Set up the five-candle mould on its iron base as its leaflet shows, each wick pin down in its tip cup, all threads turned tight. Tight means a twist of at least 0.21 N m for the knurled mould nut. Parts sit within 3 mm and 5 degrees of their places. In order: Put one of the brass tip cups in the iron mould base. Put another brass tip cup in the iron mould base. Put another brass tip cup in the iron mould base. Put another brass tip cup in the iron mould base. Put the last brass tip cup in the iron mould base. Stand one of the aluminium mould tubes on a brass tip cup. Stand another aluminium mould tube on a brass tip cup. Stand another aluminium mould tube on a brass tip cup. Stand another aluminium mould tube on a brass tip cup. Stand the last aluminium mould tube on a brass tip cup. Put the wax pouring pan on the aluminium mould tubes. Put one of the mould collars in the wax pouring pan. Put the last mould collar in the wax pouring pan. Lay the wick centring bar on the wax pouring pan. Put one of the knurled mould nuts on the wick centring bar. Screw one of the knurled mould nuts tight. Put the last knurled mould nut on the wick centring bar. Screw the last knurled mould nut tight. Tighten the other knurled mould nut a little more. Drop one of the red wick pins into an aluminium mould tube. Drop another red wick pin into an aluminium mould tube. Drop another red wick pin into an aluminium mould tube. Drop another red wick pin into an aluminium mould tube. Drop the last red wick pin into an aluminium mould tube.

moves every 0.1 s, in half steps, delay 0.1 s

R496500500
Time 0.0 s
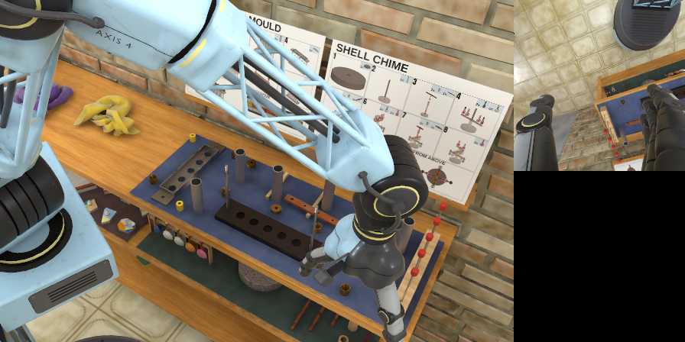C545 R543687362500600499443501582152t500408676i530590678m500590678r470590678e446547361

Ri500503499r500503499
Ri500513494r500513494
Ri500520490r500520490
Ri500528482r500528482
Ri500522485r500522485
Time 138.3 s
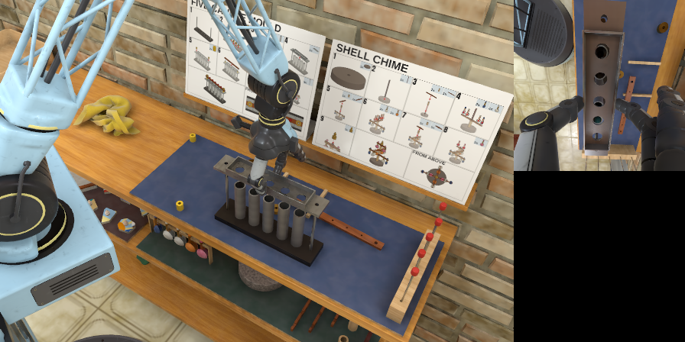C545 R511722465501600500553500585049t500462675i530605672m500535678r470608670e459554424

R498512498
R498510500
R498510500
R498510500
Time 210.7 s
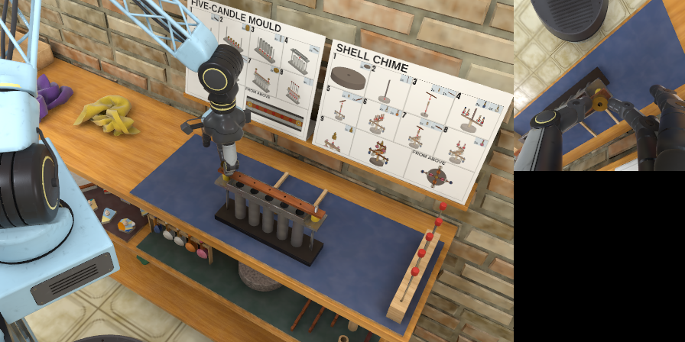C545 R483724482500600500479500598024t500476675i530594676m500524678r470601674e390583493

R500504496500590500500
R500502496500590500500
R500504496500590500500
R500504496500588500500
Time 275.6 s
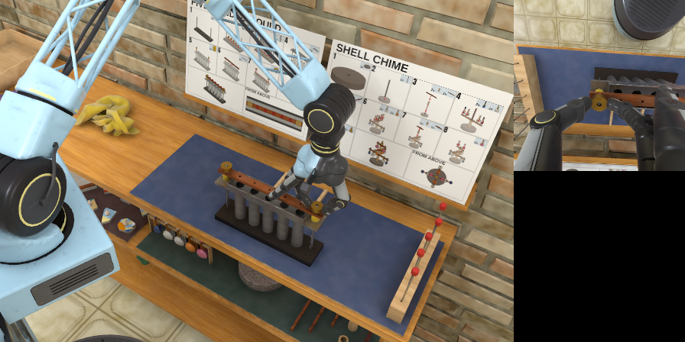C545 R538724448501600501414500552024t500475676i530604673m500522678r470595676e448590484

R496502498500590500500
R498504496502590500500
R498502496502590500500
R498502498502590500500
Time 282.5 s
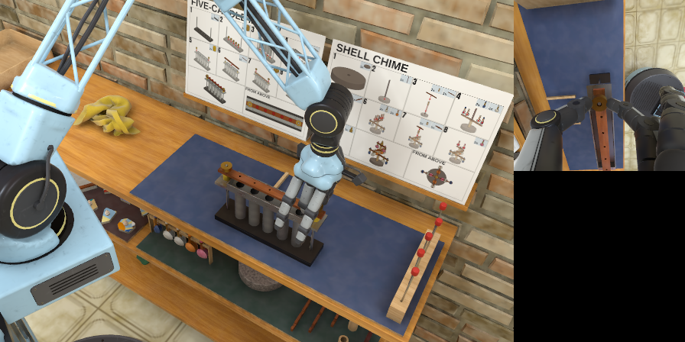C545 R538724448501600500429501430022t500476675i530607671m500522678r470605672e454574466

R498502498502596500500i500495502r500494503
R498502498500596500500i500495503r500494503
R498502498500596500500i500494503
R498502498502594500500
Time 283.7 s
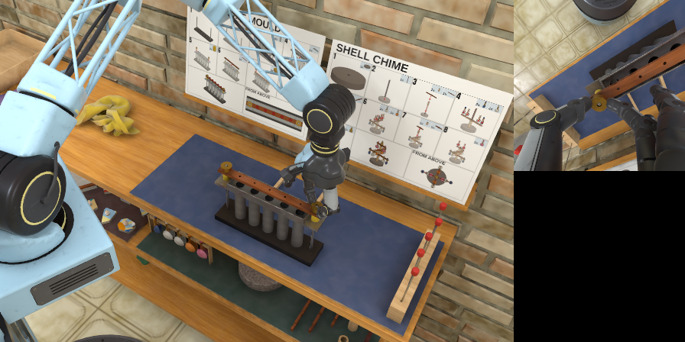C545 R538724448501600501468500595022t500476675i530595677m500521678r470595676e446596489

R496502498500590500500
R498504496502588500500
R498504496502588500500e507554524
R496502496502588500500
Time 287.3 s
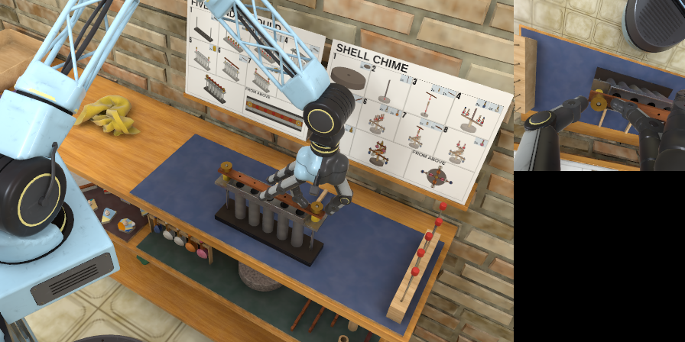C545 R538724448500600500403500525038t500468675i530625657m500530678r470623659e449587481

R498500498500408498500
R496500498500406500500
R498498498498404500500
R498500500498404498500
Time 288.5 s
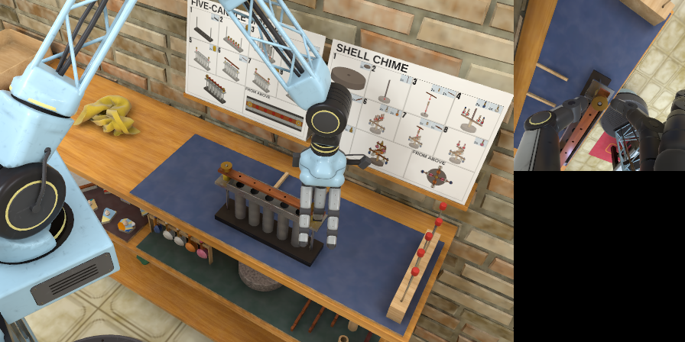C545 R538724448501600500491500400038t500468675i530625657m500530678r470622659e457570458

hold
Rr500502498
Rt500503500m500496500
Rt500507500m500492500
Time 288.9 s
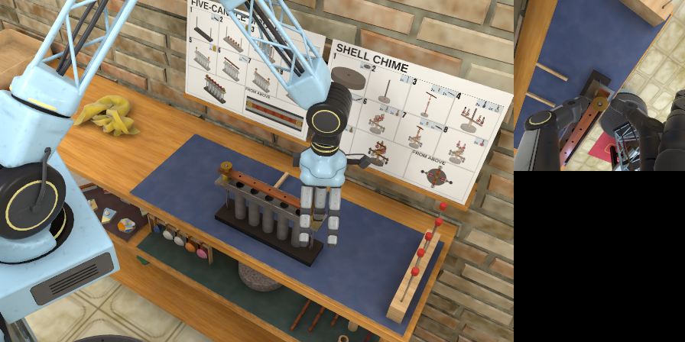C545 R538724448501600500491500400038t500468675i530625657m500530678r470622659e457570458

Rt500510500m500489500
Rt500511500m500490500
Rt500500499i500499500m500497499
Rt500503498i500496503m500491496r500499500
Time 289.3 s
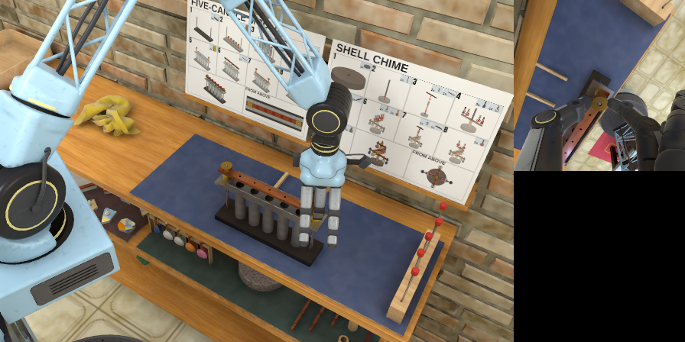C545 R538724448501600500491500400025t500475676i530625657m500524679r470621660e457570458

Rt500507496i500493506m500484493r500496504
R496500500502502500500i500492506r500493506
R496500500502520500500t500510497i500492506m500483494r500493505
R498500500500542500500i500492506r500493505
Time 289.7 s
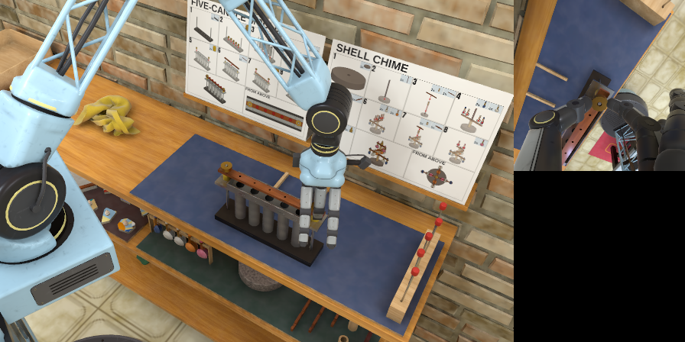C545 R538725448501600500490500401024t500475675i530617663m500523678r470616665e457570458

R498500500500568500500i500492505r500493505
R496500500502586500500i500492505r500493504
R496500500502596500500i500492505
R496502500502598500500i500492505r500497502
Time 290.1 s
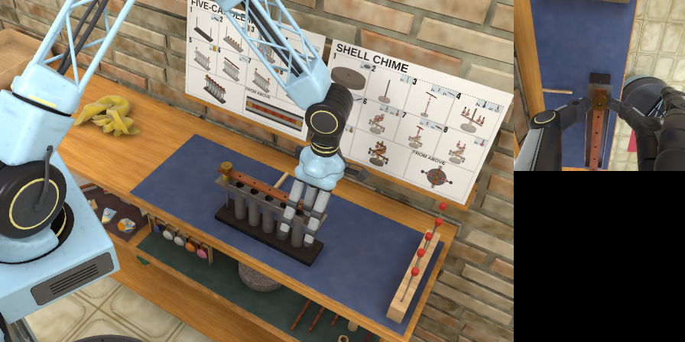C545 R538724448501600501442501418023t500476675i530607669m500522678r470607671e455573464

R498502500500598500500i500492505r500495503
R498502498500596500500i500492504r500494503
R498502498502594500500r500497501
R498502498502594500500r500498501
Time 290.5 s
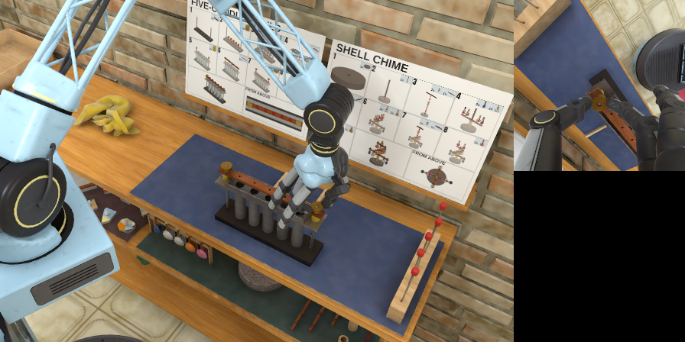C545 R538724448501600500403501475023t500475675i530598675m500522677r470600674e451580474

R498502498502594502500i500497501r500497501
R498502500500594502500
R498502498500592500500
R498502498500590500500r500497501
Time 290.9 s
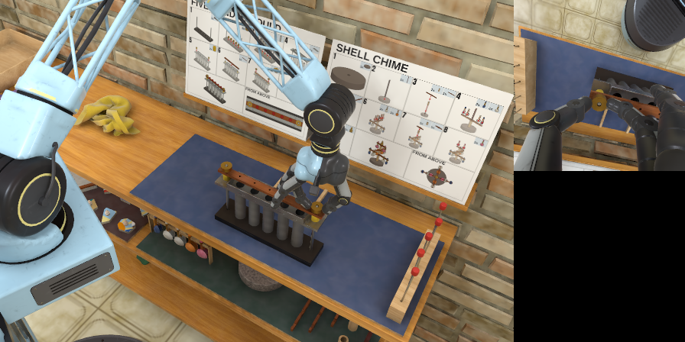C545 R538724448500600500409500541023t500475675i530595676m500522677r470597675e449587482

R498502498502590500500
R498502498502590500500
R498502498502590500500
R498502498500590500500e502558534
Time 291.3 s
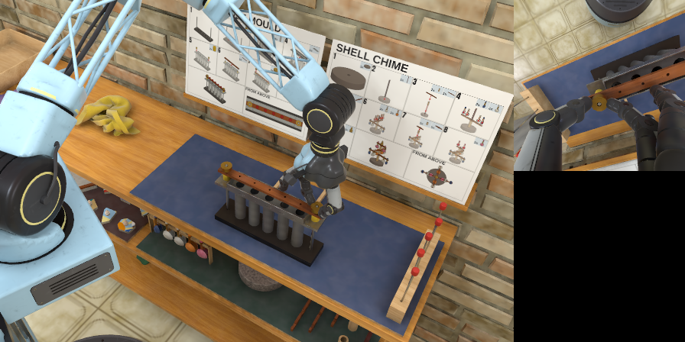C545 R538724448501600500453500588023t500475675i530594676m500522677r470595676e446594488

R498502498500590500500
R498502498502590500500
R498504496502590500500
R498504496502588500500
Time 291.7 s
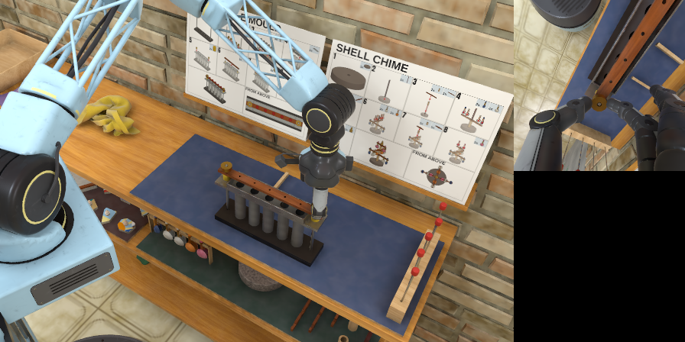C545 R538724448501600500516499599023t500476675i530594676m500522678r470595676e444602494

R498504498502586500500
R498502498502586502500e509552520
R498504496500586502500
R498504496500586500500
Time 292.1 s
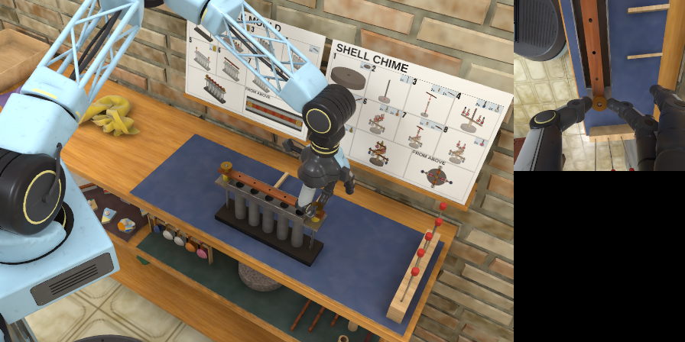C545 R538724448501600501565499576023t500476675i530594676m500522678r470595676e443608497

R498504496500588500500
R498504496502586500500
R498504496502562500500
R496502496500528500500
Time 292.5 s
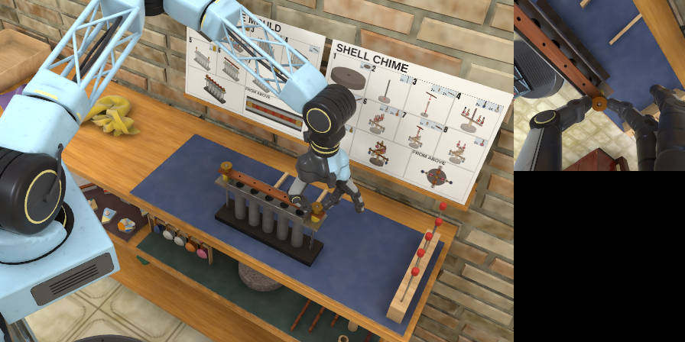C545 R538724448501600500598499517023t500476675i530594676m500522678r470595676e442614501

R498504496500506500500
hold
R498500498500500500500
hold
hold
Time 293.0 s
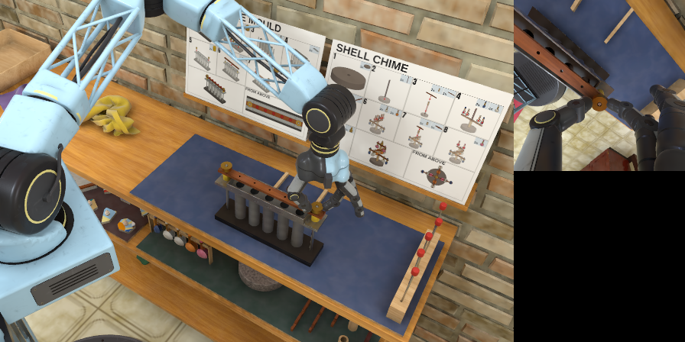C545 R538724448501600500599499510023t500476675i530594676m500522678r470595676e442615501

hold
R498502498
R498502498500496500500t500505499m500492498
R498502496500490500500t500499500m500499500
R498500496500480500500m500501500
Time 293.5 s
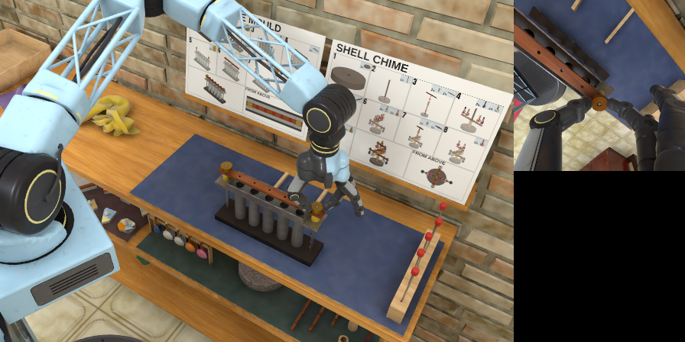C545 R538724448501600500599499513024t500476675i530594676m500523678r470595676e442615501

R498500496500470500500t500499500
R496500498500454500500t500499500m500501500
R498500500500432498500t500499500
R498500500500416498500t500496500m500504500
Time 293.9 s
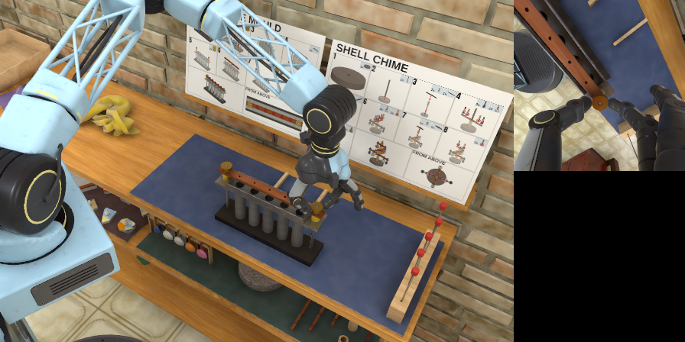C545 R538724448500600500592499538027t500474675i530594676m500525678r470595676e443613500

R498498500498412500500
R498500498498412500500m500504499
R498500498498412498500t500498500i500510495m500502500r500510495e515492489
R498500498500412498500t500498500i500519489r500519489
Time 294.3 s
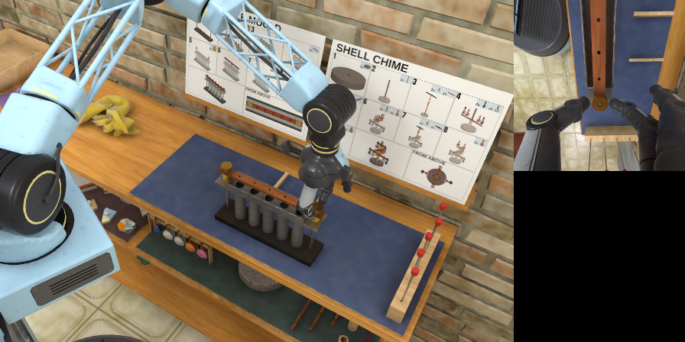C545 R538724448501600500552499585034t500471675i530595676m500529678r470595676e443607496

R498500500498412500500i500520489r500520488
R500500500498412500500t500498500i500519487r500519487
R498500500498412500500i500512491
R498498498500410498500i500508493r500509493
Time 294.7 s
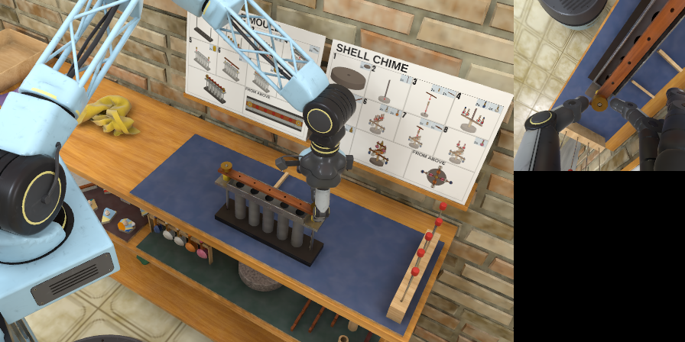C545 R538724448500600500491500600037t500469675i530617663m500529678r470618662e445601493

R498500498500410498500i500505496
R498500498500410498500i500503497
R498500500498408500500
R498498500498408500500r500501499
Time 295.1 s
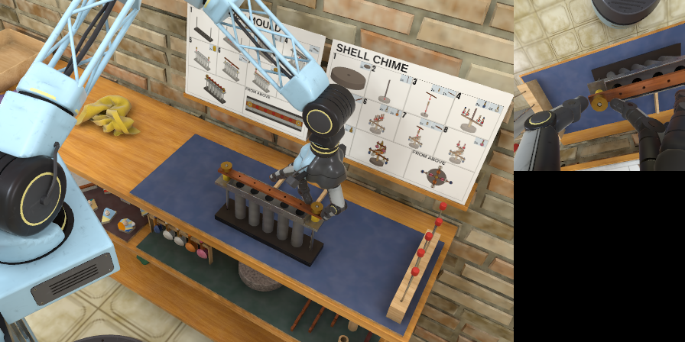C545 R538724448501600501438500579038t500468675i530624658m500529678r470624658e447593487

R500498500498408500500
R498500498500410498500i500501500
R498500500500410498500
R498500500498408498500
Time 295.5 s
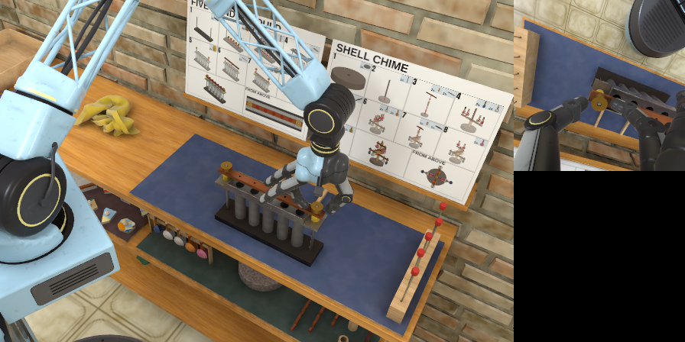C545 R538724448501600501401501516038t500468675i530625656m500529678r470625657e449586480

R498498500498406500500
R498500500500404500500
R498500498500404500500
R498500498500406498500
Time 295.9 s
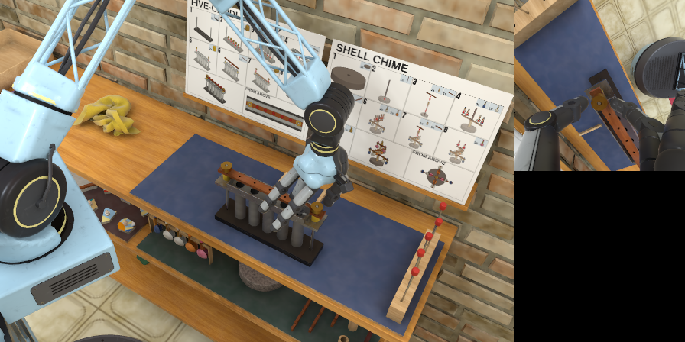C545 R538724448501600500414501450038t500468675i530625657m500529678r470625657e452579472

R498498500498404498500
R498498500498402498500
R498498500500402500500
R498500500500402500500
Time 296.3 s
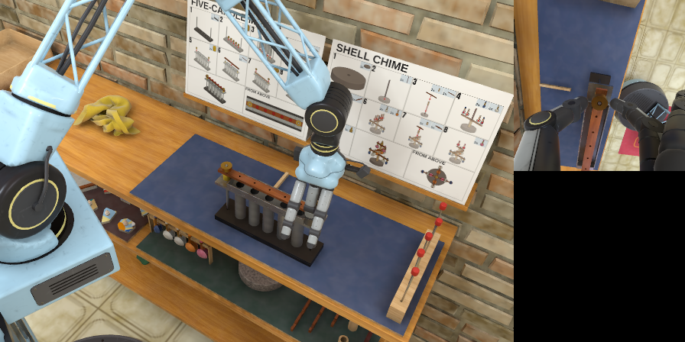C545 R538724448501600500467500406038t500468675i530625657m500529678r470625657e455572463

R498500498500408500500
R498502500500430498500
R498502500500456498500
R498502500500480500500
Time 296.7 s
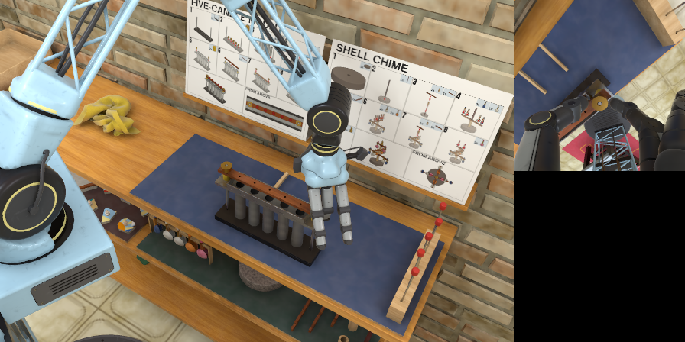C545 R538724448501600500524500403038t500468675i530625657m500529678r470625657e459568454

R498500498500494500500
hold
hold
Rt500501501m500498500
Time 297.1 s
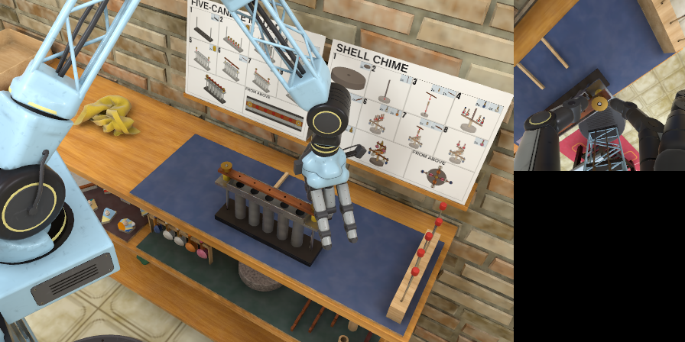C545 R538724448501600500530500405038t500468675i530625657m500529678r470625657e459567452

Rt500505501m500494500
Rt500508500m500491500
Rt500511500m500489500
Rt500502499m500497499
Rt500504498i500498502m500493497r500496503
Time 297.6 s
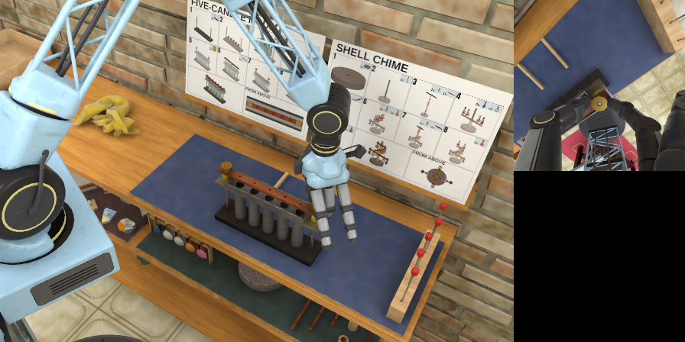C545 R538724448501600500529500404025t500474676i530625657m500523678r470625657e459567452

Rt500507497i500494505m500486494r500493506
Rt500510496i500491508m500483493r500493506
R496500500500506500500i500491507m500484494r500492506
R496500500500528500500t500510497i500492506m500483494r500492506
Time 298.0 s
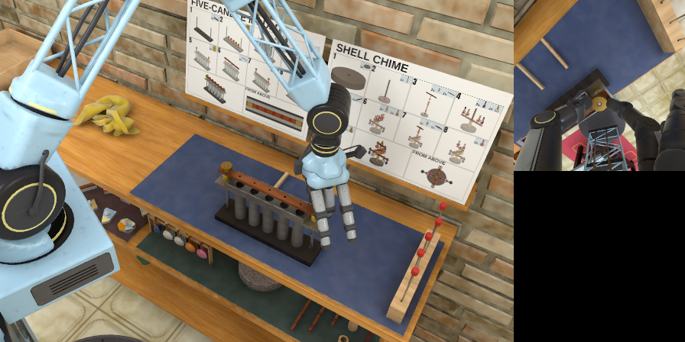C545 R538725448501600500529500404023t500476675i530620661m500522677r470619661e459567452

R498500500500554500500i500492506r500492506
R498500500502578500500i500492505r500492505
R496500500502594500500i500492505r500492505
R496500500502600500500r500492505
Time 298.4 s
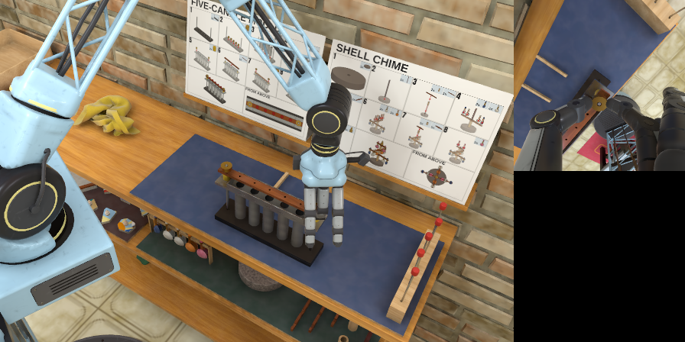C545 R538725448501600500495500400022t500476675i530610669m500522677r470610668e457569457

R498502500500600502500i500494504r500492505
R498502500500600502500i500494503r500492504
R498502500500598500500
R496502500502596500500
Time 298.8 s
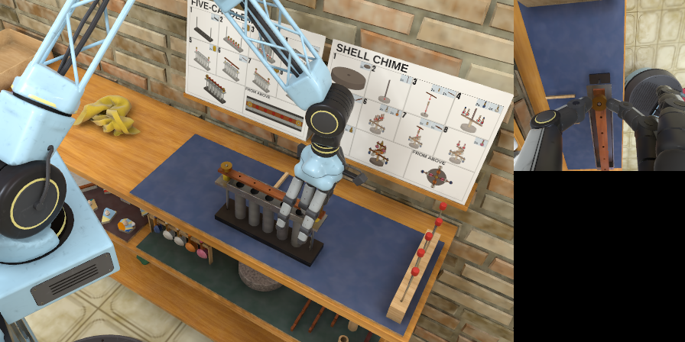C545 R538725448500600500430500428022t500476675i530603673m500522677r470601674e454576468

R498502498502596500500i500497501r500496501
R498502498502596500500i500496502
R498502500500594500500
R498502498500592500500
